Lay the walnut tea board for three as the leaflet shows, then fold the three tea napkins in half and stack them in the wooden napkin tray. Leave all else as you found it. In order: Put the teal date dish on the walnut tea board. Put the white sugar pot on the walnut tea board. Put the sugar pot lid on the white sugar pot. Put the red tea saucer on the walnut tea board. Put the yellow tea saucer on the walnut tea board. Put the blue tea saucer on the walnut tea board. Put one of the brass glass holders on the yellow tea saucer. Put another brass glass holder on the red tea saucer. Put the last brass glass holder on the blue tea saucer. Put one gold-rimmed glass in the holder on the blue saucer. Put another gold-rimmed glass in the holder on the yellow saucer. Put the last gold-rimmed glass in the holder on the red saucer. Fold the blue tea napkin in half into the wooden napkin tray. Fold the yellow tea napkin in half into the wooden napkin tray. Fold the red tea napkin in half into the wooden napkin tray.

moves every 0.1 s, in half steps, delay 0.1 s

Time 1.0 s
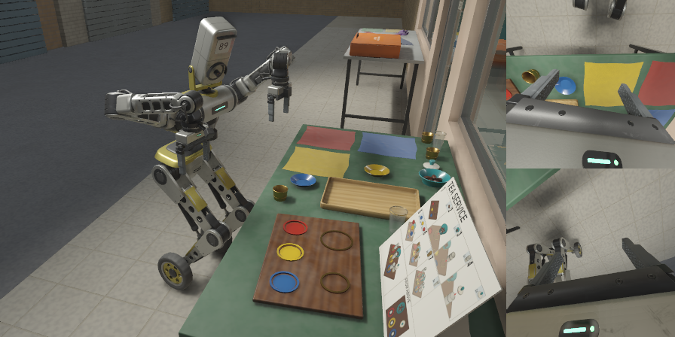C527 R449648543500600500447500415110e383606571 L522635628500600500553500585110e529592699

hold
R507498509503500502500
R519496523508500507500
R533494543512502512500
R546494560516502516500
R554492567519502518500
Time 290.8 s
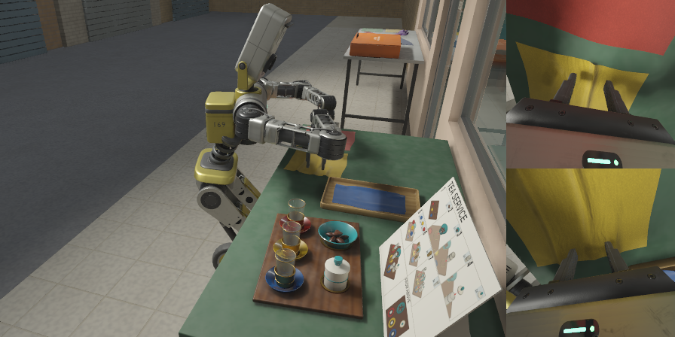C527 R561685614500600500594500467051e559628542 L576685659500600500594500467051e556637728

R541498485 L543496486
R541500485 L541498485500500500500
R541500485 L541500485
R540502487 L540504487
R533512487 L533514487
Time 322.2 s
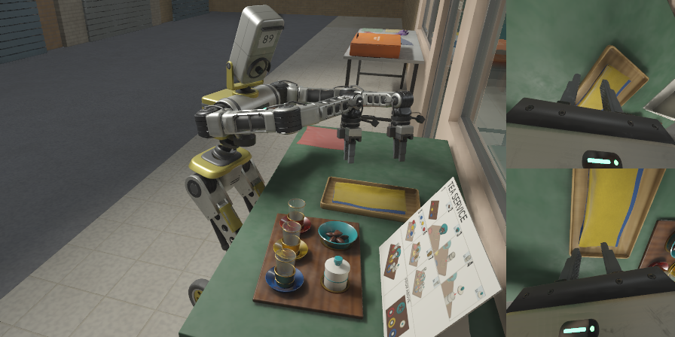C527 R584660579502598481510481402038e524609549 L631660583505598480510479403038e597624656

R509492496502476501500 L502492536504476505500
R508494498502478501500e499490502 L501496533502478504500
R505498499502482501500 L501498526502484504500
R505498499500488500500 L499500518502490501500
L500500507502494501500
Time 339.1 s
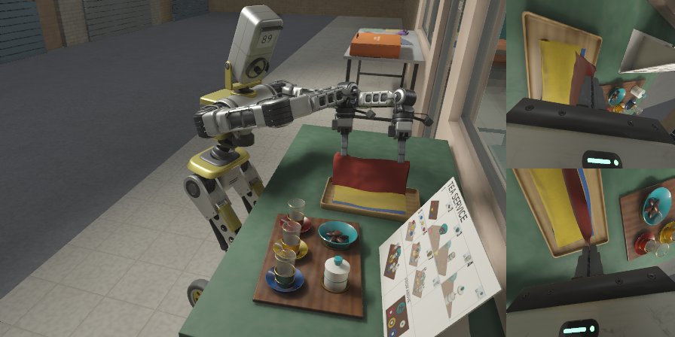C527 R575647563500596471472472408002e515600540 L619648549494588453474453416002e587619634

hold
hold
hold
hold
hold
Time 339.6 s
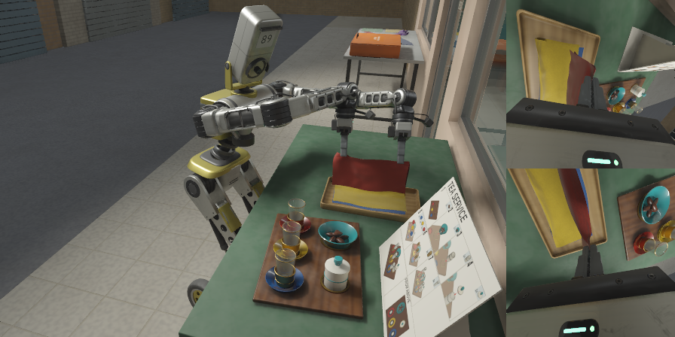C527 R574647562499596471471472408002e514600539 L619648548494588453473453416002e588619634

hold
hold
hold
hold
hold
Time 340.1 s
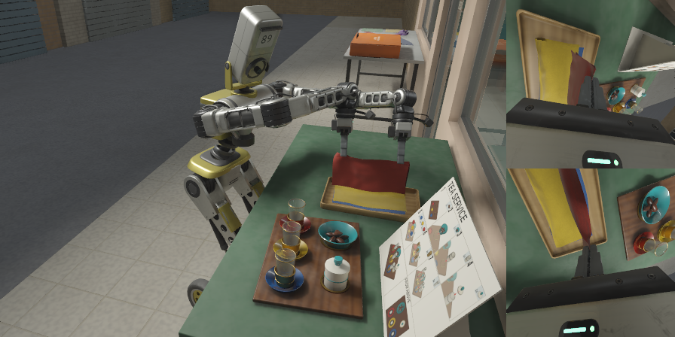C527 R574647562499596471471472408002e514600539 L619648548494588453473453416002e588619634

hold
hold
hold
hold
hold
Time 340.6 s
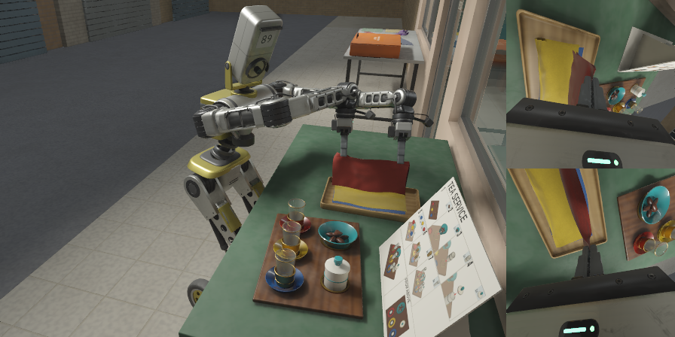C527 R574647562499596471471472408002e514600539 L619648548494588453473453416002e588619634

hold
hold
hold
hold
hold
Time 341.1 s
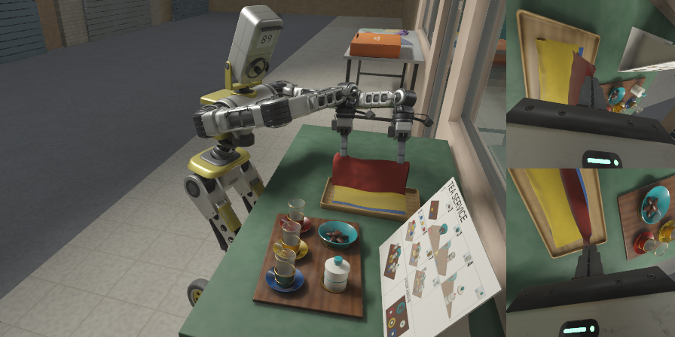C527 R574647562499596471471472408002e514600539 L619648548494588453473453416002e588619634

R499502497 L500500496498500499500
R498502492 L499498490
R497504485 L497500485496498500500
R496504479 L496502479494498499500
R496504479 L497504477492498498500
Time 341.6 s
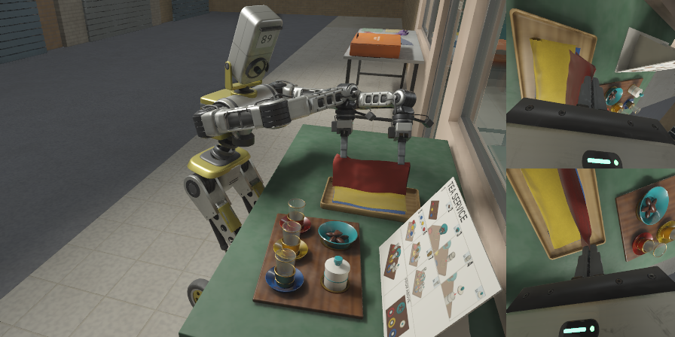C527 R574648560499596471471472408002e513600538 L619648545495587451474451417002e587619633

R495504476 L496504475491498499500
R496506475 L496506475491498499500
R496508475 L496508475492498498500
R495508476 L496508475492498498500
R497510477500502500500 L498510476492498498500
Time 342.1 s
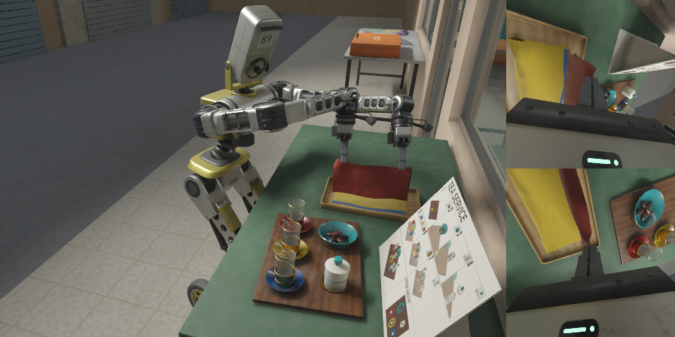C527 R573649553499596471471472408002e511602534 L618649539497583444474445420002e586621631

R499512478 L499512478492498498500
R498516480501502503500 L500516481494498499500
R498520487 L499520486
R499524495 L500524493498500499500
R501524503502500501500 L503524502
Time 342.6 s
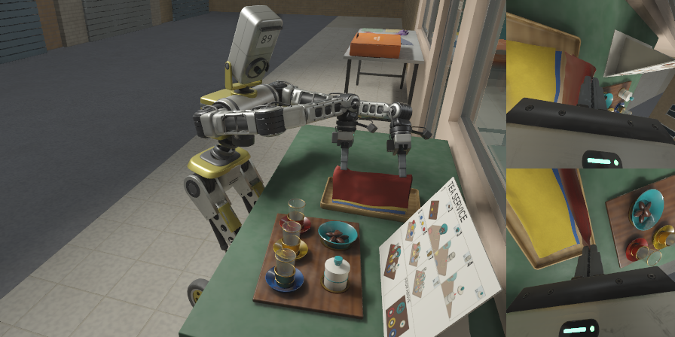C527 R573654548498596471470472409002e509604532 L617654533498580440475442423002e585624629

R504522509 L506522510500500500500
R504522514502500501500 L505522512503500499500
R504520514 L505522515504500500500
R505520515502502501500 L505520515504502500500
R506520517 L505520515505502499500
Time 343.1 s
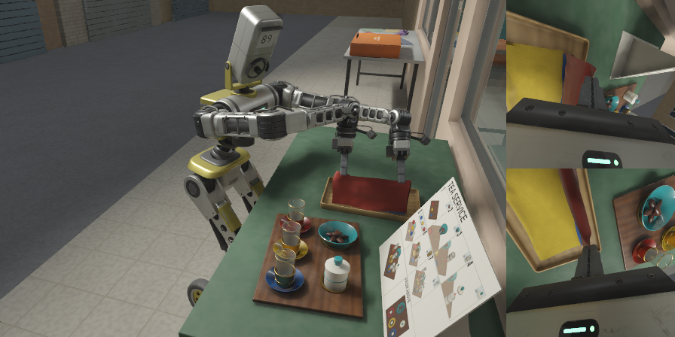C527 R573660551497596473470473408002e511607532 L618660536498581442475443422002e586628631

R504520516502500501500 L504520516507500500500
R504520516e507502509 L506518517507500500500
R506518517 L506518517507502500500
R506516517 L508518518507502500500
R506516517502502501500 L508516518507500500500
